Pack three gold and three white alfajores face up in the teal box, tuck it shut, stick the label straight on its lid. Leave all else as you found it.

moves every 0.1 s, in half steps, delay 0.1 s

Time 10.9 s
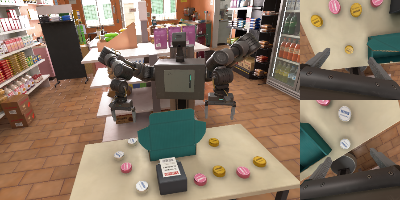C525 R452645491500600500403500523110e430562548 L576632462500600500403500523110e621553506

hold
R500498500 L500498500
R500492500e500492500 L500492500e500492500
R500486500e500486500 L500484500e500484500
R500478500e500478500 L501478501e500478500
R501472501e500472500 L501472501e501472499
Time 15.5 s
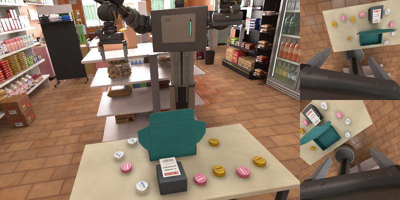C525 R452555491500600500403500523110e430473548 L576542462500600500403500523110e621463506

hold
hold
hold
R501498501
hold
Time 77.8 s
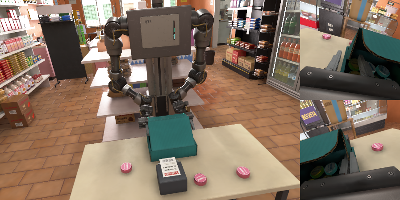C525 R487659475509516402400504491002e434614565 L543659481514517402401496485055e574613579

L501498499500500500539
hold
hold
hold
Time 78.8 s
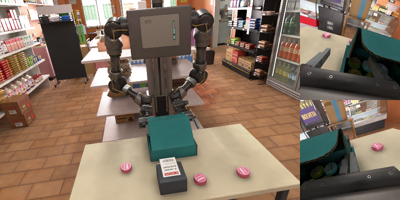C525 R487659475509516402400504491002e434614565 L542659485512522403401496487108e578613581

L561494531514534526500
L578494506513538530500
L574492481512540532500
L560490449516540528500e657440415
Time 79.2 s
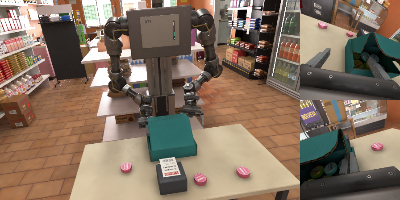C525 R487659475509516402400504491002e434614565 L552658492486533407402480508108e609605585

L541488421521540522500
R500504497503500500500 L526488402526540516500
L511490392527540511500
L490492397527540508500
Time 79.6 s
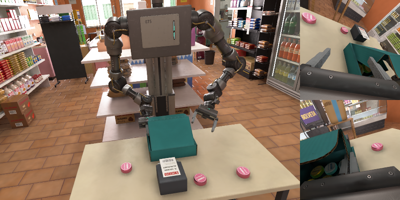C525 R487659475509516402400504491002e434614565 L562656478454541421413461530108e636593564

L468492407530540506500
L443496429530542506500
L418500450530544506500
L397504471529542504500
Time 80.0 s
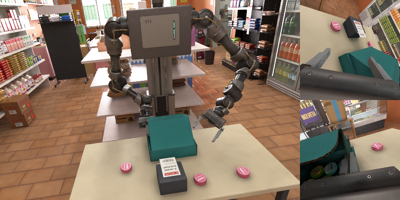C525 R487659475509516402400504491002e434614565 L555654459432552448427449545108e639588537

L386508486527540503500e427502378
L389514497524538503500
L408518501518530500500
L435526506511516499500
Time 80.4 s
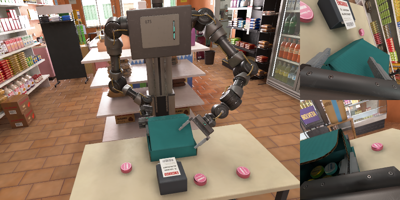C525 R487659475509516402400504491002e434614565 L533656456420557482443437553108e624589512

L462528506
L485518505
hold
hold
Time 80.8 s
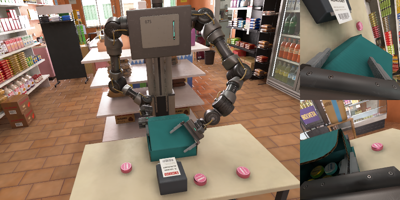C525 R487659475509516402400504491002e434614565 L523661457419557490447434554108e615591506

hold
hold
R500502497503500500514 L499502499497502500500
L497502500497504500500
L497502503497504500500
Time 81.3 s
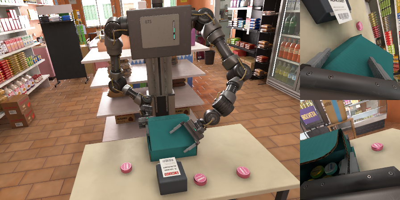C525 R487659475509516402400504491006e434614565 L523661457419557490448435555108e615591506

R500500506504500501500
R498496536513498504500 L499504504499502499500
R498492565519492506500
R505484575519478512500 L500502503499502499500
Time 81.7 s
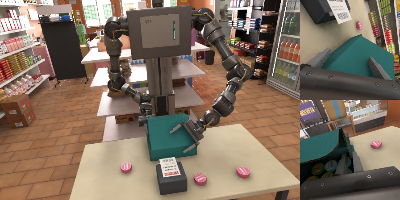C525 R487659480510523403401503490016e432613567 L523662457418557491448435556108e614591506

R516476569516464515500
R537474560521456513500
R554478554525454509500e431482475
R566478549530456506500e449490464
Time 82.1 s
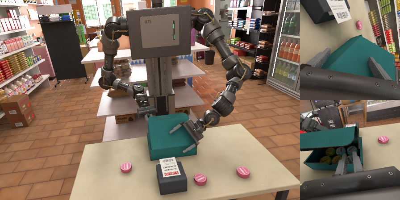C525 R492654494532539413407497465016e416608572 L523662457419557491449436557108e614591506

R570478547533458503500e467496462
R575474546534460504500e484502456
R577472543534460507500 L499500501
R585468525530460511500
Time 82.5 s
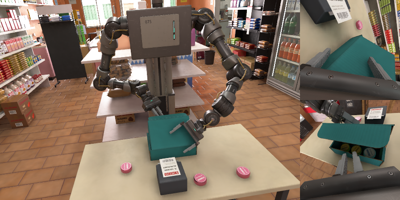C525 R507649505553558439422507438016e409607564 L523662457419557491449436557108e614591506

R588464504526462516500
R582460472515470525500
R575462447504478528500e604528405
R557482449498486523500e584516428
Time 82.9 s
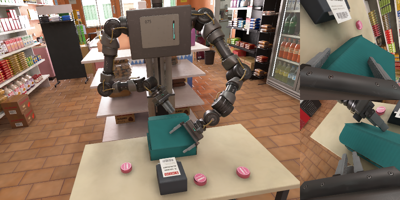C525 R525641503556574462438507422016e419612548 L522662457419557491449436557108e614591506

R535502464497492516500e553506459
R513508482499496507500e525502487
Re507502498
hold
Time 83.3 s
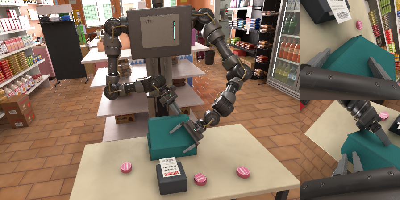C525 R531641496550579464442500419016e432614537 L523662457418557491449436557108e614591506

R500500500500500500500
hold
hold
R504508501500502500484 L501498511500500500500
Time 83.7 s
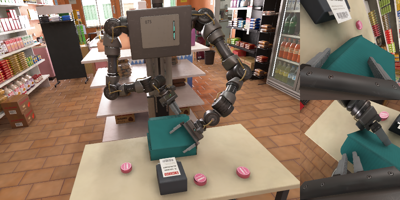C525 R531641496550579464442500419016e432614537 L523662457419557491449436557108e614591506

R507516504 L500498518503500500500
R507522498500502500500 L499500516
R504526493
R499528486 L500502503500500500500
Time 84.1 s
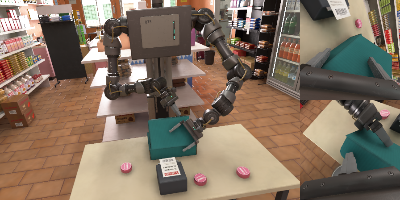C525 R532644496549579464441500419000e433615537 L523661460418557492449435556108e615592507

R496530483
R491530483
R489532485 L500500500501500499500
R491530486 L499502501
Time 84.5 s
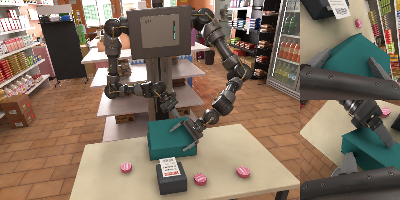C525 R531650494550579464441500419000e432615541 L523662460418557491448435556109e616592508

R492526485 L499502504500500500500
R495526490 L499506507496504499500
R496526496 L498510509493506496500
R497528500 L496512510494508492500
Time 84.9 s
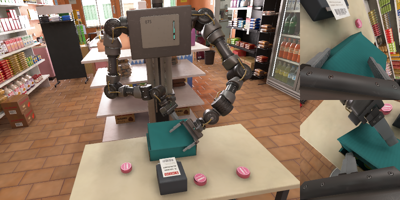C525 R531655493550579464442500419000e432615543 L523662460419558491449437559108e616592508

R496532502 L496514510494510489500
R497532500 L496516510494510489500
R497530500 L496516510495508490500
R497526500 L496514510497506492500
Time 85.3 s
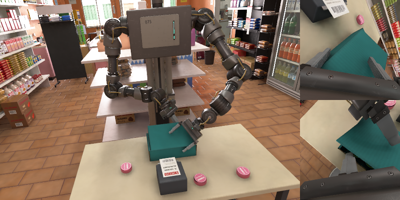C525 R530661494550579464442500419000e431615544 L522664461423563491448446566109e615591507

R497520500 L496512510498506493500
R494508503 L496510510500506494500
R491496510 L495510509498506496500
R483484525 L496508507500504497500
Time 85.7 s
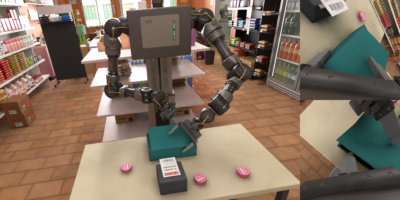C525 R530664496550579464441500419000e431615545 L522666462426567491448452570109e614591505

R479478535 L499506504500504497500
R485486529
R493494510 L500504503
hold
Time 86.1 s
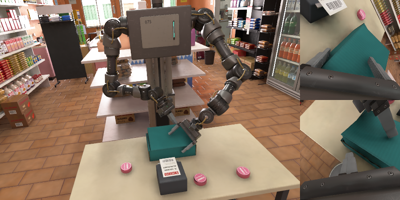C525 R527661502550579464441500419000e427614549 L521666462426567493449452572109e614591505

hold
R500500500500500500540 L496508499498502496500
R500500500500500500540 L490514496497504492500
R500500500500500500540 L490516496497504489500
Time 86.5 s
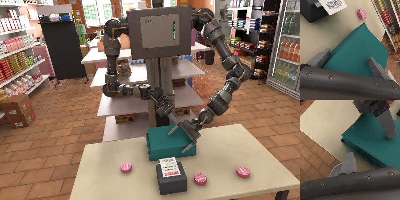C525 R527661502550579464441500419006e427614549 L521667462427568493449453572109e613591505

R500500500500500500540 L496518499495504488500
R500500500500500500533 L500518500497504489500
R496500496497498500500 L500518500497504489500
R472498477488492505500 L499514499493506493500
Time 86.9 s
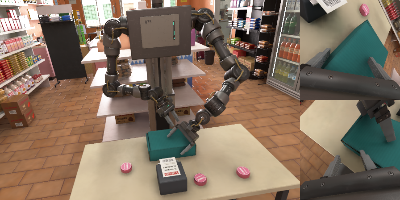C525 R527661502550579464441500419060e427614549 L520670462432573494448458575109e610591502

R444496455478484512500 L498510496490508496500
R423494433470478516500e429478447 L498508496493506496500
R418492421463474518500 L501502499
R427490407461472519500 L513480501
